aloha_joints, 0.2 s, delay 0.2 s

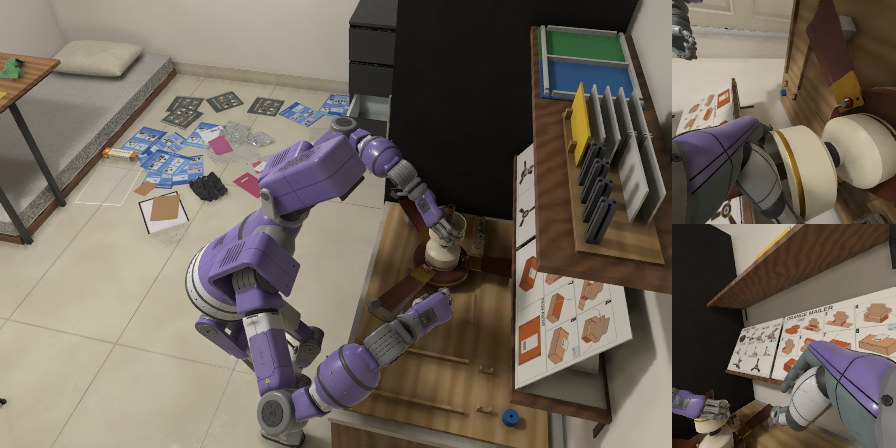R joints 66 56 -10 115 102 -54 24, 494 -145 1169, 3 82 -57, 85 27 44, 11, tips 15 28 124, 15 65 125, 7 44 74, -10 40 66. L joints 66 81 -41 128 58 -37 -42, 524 263 1006, 78 24 -58, -24 97 8, 96, tips 15 15 120, 22 -109 121, 4 -101 126, -12 -103 122. Torso joints 409. Base. Camera 454 -946 2181, -17 69 -71, 97 23 -1
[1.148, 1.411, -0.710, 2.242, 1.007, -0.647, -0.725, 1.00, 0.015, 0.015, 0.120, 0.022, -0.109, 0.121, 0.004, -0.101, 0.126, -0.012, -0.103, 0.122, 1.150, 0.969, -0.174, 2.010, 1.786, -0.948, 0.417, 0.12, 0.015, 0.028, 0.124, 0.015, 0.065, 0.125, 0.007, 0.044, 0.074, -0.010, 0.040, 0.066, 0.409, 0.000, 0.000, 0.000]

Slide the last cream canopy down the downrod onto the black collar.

[1.147, 1.409, -0.711, 2.240, 1.006, -0.647, -0.726, 1.00, 0.016, 0.019, 0.119, 0.021, -0.112, 0.118, 0.003, -0.104, 0.126, -0.012, -0.107, 0.121, 1.151, 0.968, -0.175, 2.010, 1.785, -0.948, 0.417, 0.12, 0.015, 0.028, 0.124, 0.015, 0.065, 0.125, 0.007, 0.044, 0.074, -0.010, 0.041, 0.065, 0.409, 0.000, 0.000, 0.000]
